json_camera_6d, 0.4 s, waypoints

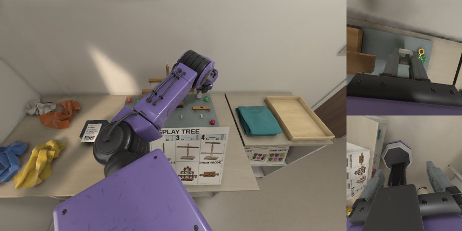R 378 233 221, 0 62 78, 54 66 -52, 94. L 185 -164 919, -2 24 97, 100 -5 3, 25. Base. Head 57 52. Camera 709, 0 -62 -78
{"right": {"position": [0.378, 0.233, 0.221], "rotation": [0.841, -0.423, 0.336, 0.541, 0.658, -0.524], "gripper": 0.094}, "left": {"position": [0.185, -0.164, 0.919], "rotation": [-0.052, -0.971, 0.234, 0.999, -0.046, 0.028], "gripper": 0.025}, "base": [0.000, 0.000, 0.000], "head": [1.001, 0.899]}

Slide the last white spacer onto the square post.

{"right": {"position": [0.377, 0.233, 0.221], "rotation": [0.841, -0.424, 0.335, 0.540, 0.659, -0.523], "gripper": 0.094}, "left": {"position": [0.146, -0.238, 0.810], "rotation": [-0.470, -0.847, 0.250, 0.871, -0.397, 0.290], "gripper": 0.000}, "base": [0.000, 0.000, 0.000], "head": [1.001, 0.899]}
